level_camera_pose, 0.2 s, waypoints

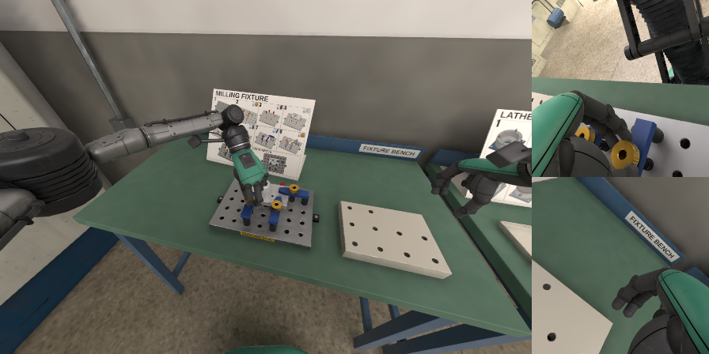R 408 295 262, 0 100 0, 14 0 99, 50, tips 15 15 124, 24 79 125, 6 79 125, -10 40 66, -22 39 60. L -49 381 347, 0 100 1, -54 0 84, 23, tips 15 -29 124, 24 -66 125, 5 -68 125, -10 -43 56, -22 -42 51. Base. Head -2 35. Camera 473, 0 66 75, 100 0 0
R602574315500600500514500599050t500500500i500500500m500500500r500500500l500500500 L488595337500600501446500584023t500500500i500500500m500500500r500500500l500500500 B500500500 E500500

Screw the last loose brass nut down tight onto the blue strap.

R602574316500600499514501599050t500499500i501501500r500500499 L489595337500600500495500600009t497474490i498512496m500514494r500501500l501500500
